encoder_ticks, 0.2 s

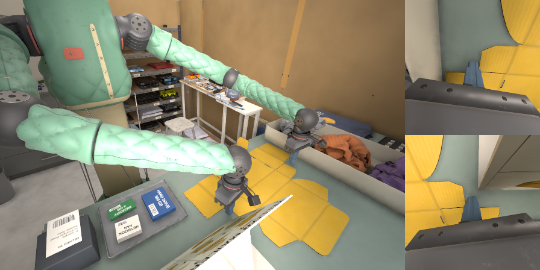R joints 77 -2 -104 63 85 -73 54, 807 229 24, -1 0 -100, 24 -97 0, 0. L joints 34 57 -37 78 64 -87 6, 763 639 24, 0 -1 -100, -4 -100 1, 0. Torso joints 761. Base. Camera 1095 -71 560, -71 47 -51, 55 83 0
2929,2027,862,2768,3014,1223,2659,0,2436,2702,1630,2941,2781,1060,2119,0,761,0,0,2048

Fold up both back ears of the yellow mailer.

2928,2025,860,2765,3011,1224,2659,0,2436,2701,1628,2939,2776,1063,2120,0,761,0,0,2048
